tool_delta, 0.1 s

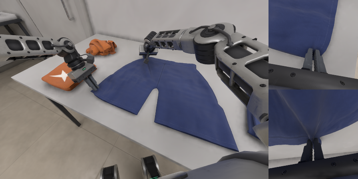R 85 369 648, -2 79 62, -100 -1 -2, 6. L -198 370 347, 38 90 -19, -45 0 -89, 7. Base. Head -12 48. Camera 1188, 0 74 67, 100 0 0

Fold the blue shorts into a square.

R495495493500500500501 L506500490500500500501 B500500500
